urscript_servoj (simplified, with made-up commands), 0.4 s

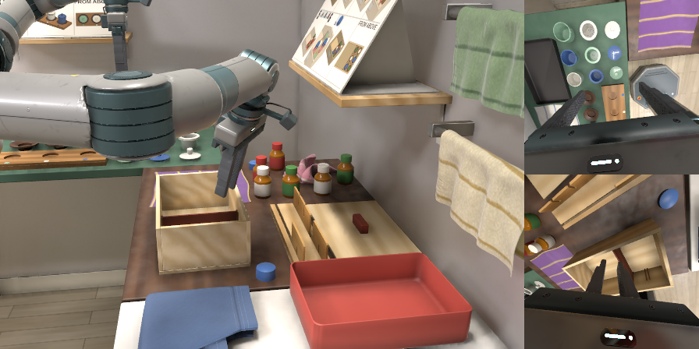R joints 91 36 -91 94 -71 81 -87, 596 -117 127, -18 29 -94, -60 -79 -13, 27. L joints 6 100 16 125 112 -102 38, 371 482 272, 0 0 -100, 0 -100 0, 128. Torso joints 627. Base. Camera 476 -1122 532, 18 92 -35, 98 -19 0
right: servoj([1.5955, 0.6255, -1.5835, 1.6462, -1.2336, 1.4148, -1.5159])
right: rq_move(202)
left: servoj([0.1110, 1.7537, 0.2787, 2.1825, 1.9508, -1.7744, 0.6683])
left: rq_move(0)
set_torso([0.627])
set_base([0.000, 0.000, 0.0000])

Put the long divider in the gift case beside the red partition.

right: servoj([1.5489, 0.6479, -1.5456, 1.5386, -1.1423, 1.3609, -1.4003])
set_base([0.000, 0.000, 0.0006])
